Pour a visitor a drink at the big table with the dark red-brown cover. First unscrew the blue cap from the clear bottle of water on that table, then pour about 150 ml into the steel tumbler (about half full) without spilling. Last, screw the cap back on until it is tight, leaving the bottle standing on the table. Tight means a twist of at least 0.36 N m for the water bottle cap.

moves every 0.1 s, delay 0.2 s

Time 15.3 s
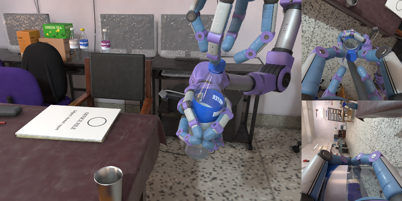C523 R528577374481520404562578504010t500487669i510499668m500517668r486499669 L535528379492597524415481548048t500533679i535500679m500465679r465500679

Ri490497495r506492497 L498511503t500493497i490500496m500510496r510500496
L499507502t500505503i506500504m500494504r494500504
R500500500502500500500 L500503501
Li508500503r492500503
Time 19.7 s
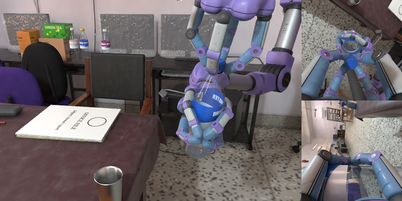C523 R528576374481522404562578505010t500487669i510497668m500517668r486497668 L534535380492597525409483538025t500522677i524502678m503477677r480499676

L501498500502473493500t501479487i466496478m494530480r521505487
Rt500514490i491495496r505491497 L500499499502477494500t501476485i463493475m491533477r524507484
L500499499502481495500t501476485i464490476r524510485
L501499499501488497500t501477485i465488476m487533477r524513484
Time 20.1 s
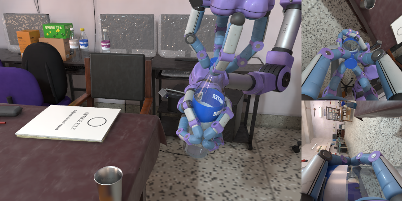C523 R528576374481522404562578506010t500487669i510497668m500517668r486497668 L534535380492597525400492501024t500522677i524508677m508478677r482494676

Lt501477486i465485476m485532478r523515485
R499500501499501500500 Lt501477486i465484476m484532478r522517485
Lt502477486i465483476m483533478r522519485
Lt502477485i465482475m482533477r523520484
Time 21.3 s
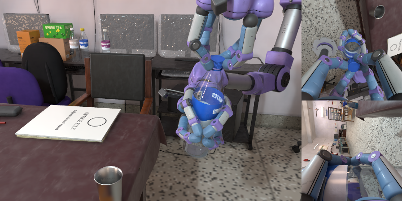C523 R528576374482520404562578504011t500487669i510497669m500517668r485496668 L534535379491597524405499470020t500520676i510485669m480480675r477517676

Lt500478486i484516489m520532478r531483481
Li481516488r531483481
Rt500514491i491494495m506497499r505493498 Li480516486m516533477r532483479
Lt500480488i480513488m511530481r528486483
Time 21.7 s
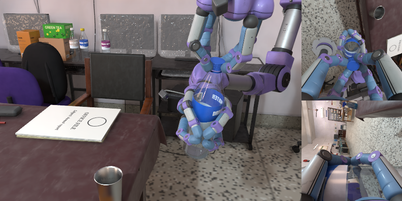C523 R528577374481520404562578504011t500487669i510497669m500517668r485497668 L534535379491597524405499469023t500521677i516490673m489478677r477512677

Lt500491495i490504495m503514493r512496494
Lt500500499i498497499m496500500r499503500
Lt500502500i500497499m496498500r497503500
Lt500502499i501498499m497498499r497501499
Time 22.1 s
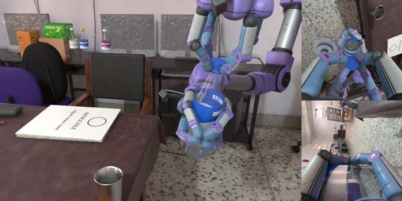C523 R528577374481521404562578505011t500487669i510497669m500517669r485497669 L534535379492597524405499470026t500523677i519493675m493477678r476509678

hold
hold
hold
L500500500500501500500
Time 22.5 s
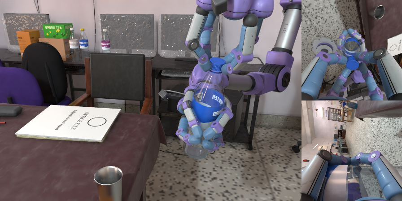C523 R528577374481521404562578505011t500487669i510497669m500517669r485497669 L534535379491597524405499470031t500525677i521491674m490475677r473511677

L500499501499514503500
L500498501498529507500i499500499
L500499502497538509500
L500499501497542511500i498501499
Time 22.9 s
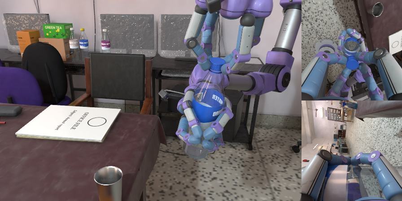C523 R528577374481521404562578505011t500487669i510497669m500517669r485497669 L534535380492597524401496484031t500525676i521490674m490475677r473511677

L500499501497543511500
L500500500497530508500
Rt500514490i491495496r506492496 L500500500499512503500
Lt500499500i498502500
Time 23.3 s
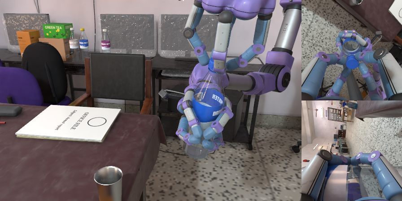C523 R528576374481520404562578504011t500487669i510497669m500517669r485497669 L534534380492597525411482542031t500526677i520489674m490475677r473511677

Lt500504502i508512505m510501502r501489502
Li509511505r502489502
hold
R500499500 Lt500497499i496502499m502505498r504498498
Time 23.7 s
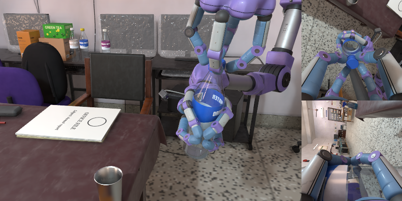C523 R528577374481520404562578504011t500487669i511497669m500517669r485497668 L534534380492597525413481546033t500528678i524496677m495475678r473504678

Lt500486493i480500490m501519489r518500489
Lt500477488i468500481m501531480r530500481
Rt500513491i491494495m505496498r505493498 Lt500478487i467500478m501533477r532500479
hold
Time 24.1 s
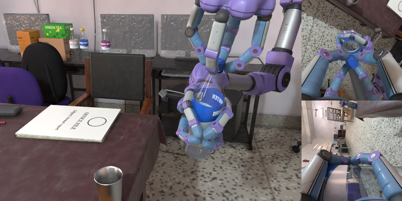C523 R528576374481521404562578505011t500487669i511497669m500517669r485497668 L534535380492597525413481546027t500525677i524500677m499478677r478500676

Lr530500480
hold
hold
Lt500483490i472499483m502527483r525500484
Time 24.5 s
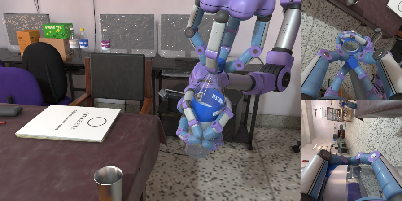C523 R528576374481521404562578505011t500487669i511497669m500517668r485497669 L534535380492597525413481546025t500524676i523500676m499479677r478500676

Lt500485492i475499486m502524486r522500487
Lt500487493i478499487m502522487r519500489
Lt500488494i479499489m502520489r518500490
Lt500489494i481499489m502519489r516500491
Lt500490495i482499490m502517490r515500492
Lt500491495i483499491m502516491r514500492
Lt500491496i484499492m502515492r513500493
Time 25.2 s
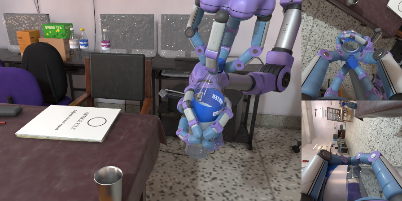C523 R528576374481521404562578505011t500487669i511497669m500517668r485497669 L534535380492597525413481546026t500524677i524500677m499478677r478500676

L500499500500498499500t500492496i485499492m502514492
L499499500500493498500r512500494
L499499500502478494500t500492496i486499493m502513493r511500494
L500499500503462490500t500493497m501513493r511500495
L500499500503454488500i487499493r510501495
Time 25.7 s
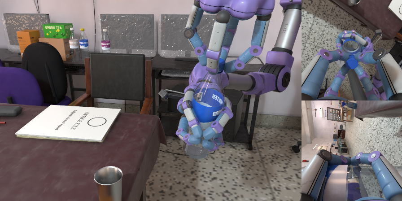C523 R528577374481521404563578505011t500487669i511497669m500517668r485497669 L534535380492597524409483538027t500524677i524500677m499478677r478499676

Rr506492496 L500499500503452487500
L500499500504451487500t500494497i488498494m501512494r510501495
L501499500504451487500m501511494r509501495
L501499500503452487500t500495498i489498495m501511495r508501496
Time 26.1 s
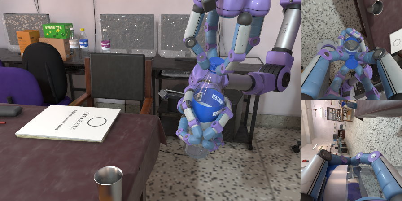C523 R528577374481521404563578505011t500487669i511497669m500517668r485497669 L534534380493597524404500472027t500524677i524500677m499478677r477499677

L500498500503452487500
L500498500504452487500m501510495
L501498499504452487500t500496498i489498495r507501497
L501498499504452487500t500497498i491498495m500509495r505501497
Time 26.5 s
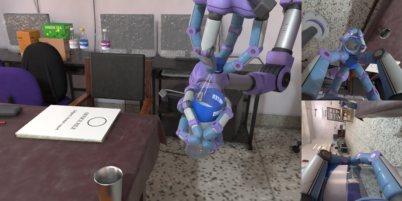C523 R528576374481521404562578505011t500487669i511497669m500517668r485497668 L534534380494597525447518417028t500525677i524500677m500477678r477499677

Rt500515490i491495495r505492497 L501499500504452487500i492498496m500508496r505501498
L501499500504453487500r504501498
L501499500503454488500t500495498i490498495m501509495r507501497
L501498500503454488500t500494498i488498494m501511494r509501496
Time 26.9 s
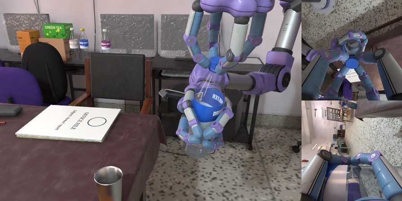C523 R528576374481521404562578505011t500487669i510497669m500517668r485497668 L534534380494596526518527405028t500525677i524500678m499477678r477500677

L500499500504454488500t500494497i487498493m501512493
L501498500504455488500m501511494
Rt500513491 L501498500504456488500t500495498i489497494m501510495r507500497
Rt500515490r505492498 L501499500504456488500
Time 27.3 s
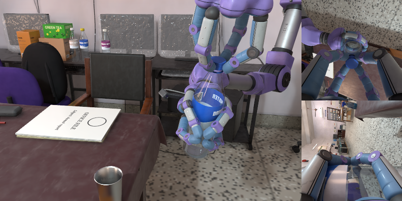C523 R528576374481521404562578505011t500487669i510497669m500517668r485497668 L534534380493596526577522440027t500525677i524500677m499478677r477500677

L501499500504456488500
L501499500504456488500t500496498i490498495m501509496r507501497
Rt500514491 L500498500504456488500i491498495m501508496r505501498
L500498500504456488500t500497498i492498495m501507496r504501498
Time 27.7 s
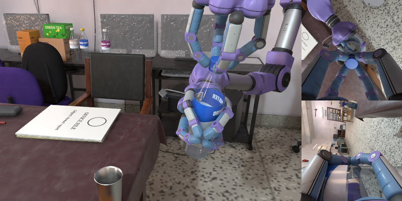C523 R528576374481521404562578505011t500487669i510497669m500517668r485497669 L534534380493596526600507501028t500525677i524500677m499477678r477499677

L501498500504456488500i493498496m501506497
L501499500504455489500
L501501500503455488500t500495498i490499495m502510495r508500496
L500501500504455488500t500493496i487499493m502513493r511500494
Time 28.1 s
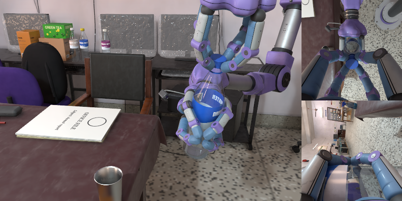C523 R528577374481521404562578505011t500487669i511497669m500517668r485497669 L534533380492596527578489561028t500525677i524499677m498477677r476500677

Rm505497499r506492497 L500500500504454488500i486499493m502514493r512499494
L500500500504454488500
L500499501503458488500t500492496i484499492m502515492r513499493
L500499500502474493500t500490496i483499491m502517491r515500493
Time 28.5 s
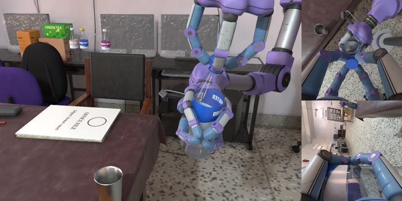C523 R528577374481521404562578505011t500487669i511497669m500517669r485497669 L534533379491596526520476595027t500524676i523499677m498478677r477500676

Lt500490495i482499490m502518490r516500492
L500501500r515500492
Lt500491496i484499492m502516492r514499493
Lt500492496i485499492m502514492r512499493
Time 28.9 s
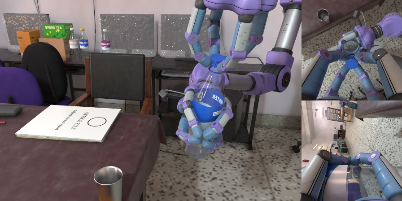C523 R528577374481521404562578505011t500487669i511497669m500517669r485497669 L534533379491596526487473595027t500524677i523499676m498478677r477500677

Lt500493496i486499493m502514493r512499494
Lt500493497m502513494r511500495
Rt500513491i491495496r507492496 Lt500494497i487499494m502512494r510500495
L500501500
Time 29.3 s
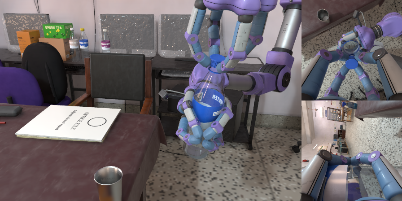C523 R528577374481521404562578505011t500487669i511497669m500517669r485497669 L534533379491596526488473596027t500524677i523499677m499478677r477499677

Li488499494
Lt500494497m502511494r509499495
Lt500495497i489499494r508499496
Lm502511495
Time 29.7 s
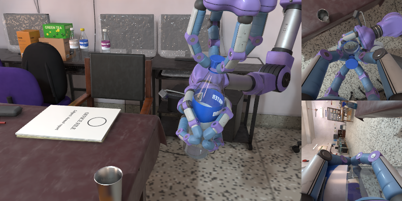C523 R528577374481521404562578505011t500487669i511496669m500517669r485497669 L534533379491596526488473596027t500524677i524499677m499477677r477500677

L501498500
L501495499t500493497i487499494m502513494r510500495
R500500500 L501490497t500492496i485499492m502515492r512500494
R500501500 L501486496
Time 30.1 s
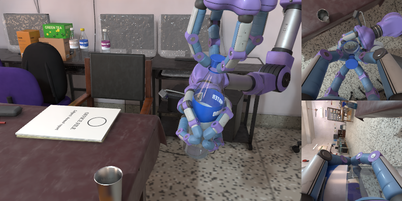C523 R528576374481521404562578505011t500487669i511496669m500517669r485497669 L534533379491596526488473596027t500524677i524499677m499477677r477499677

R500502501501500499500 L501484496
R499504502501500497500 L501483495t500493497i486499493
R498507502502501494500 L501487496m502514493
R497509502502501491500
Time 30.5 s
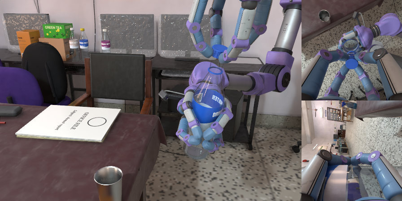C523 R528577374481521404563578505011t500487669i511496669m500517669r485497669 L535527378491596526488473596027t500524677i523500677m499478677r477499677

R495511503502502488500
R494512504503502485500 L500500500i487499494m502513494r510499495
R495512503503502483500
R494511503503502483500 Lt500494497i488498494m502512494r509499496
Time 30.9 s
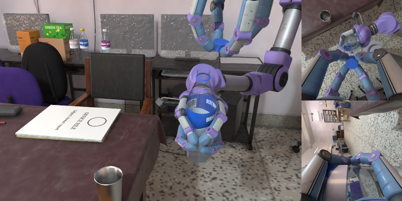C523 R526582375483525405574567505011t500487669i511496669m500517669r485497669 L535525377491596526488473596027t500525677i523500677m499478677r477500677

R494512503503503483500 Lm502511494
R494512504504503483500 Lt500495497i489498494m502510494r508500496
R495512503504502482500 Lt500495498m502510495
R494512503503502483500 Li490499495r507499497
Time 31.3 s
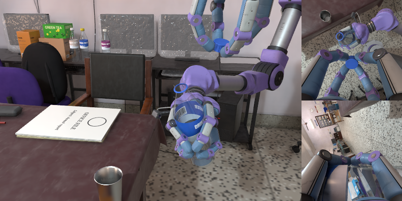C523 R524588376487532406589546503011t500487669i511496669m500517669r485497669 L535525377491596526488473596027t500525677i524499677m499478678r477499677

R494513504503502483500 Lt500494497i488499494m502512494r509499495
R494512504503503483500t501514491i490495494m505496498r506492497
R494512503503503482500 Lm502511494
R494512503504502482500 Lt500495497i489499494r508500496
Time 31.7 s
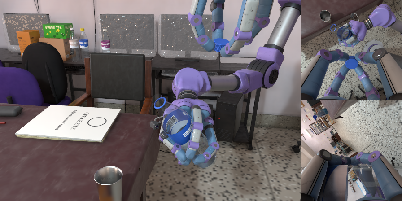C523 R522593378493538408597522502011t500487669i511496669m500517669r485497669 L535525377491596526488473596027t500524677i524500677m499477677r477499677

R493513504504502483500
R494514504503502483500 Lt500494497i487498493m502513493r510500495
R494515503503502482500 Lt500492496i485498492m502515492r512499494
R494515503503503482500 Lt500490495i483498491m502516491r514499493
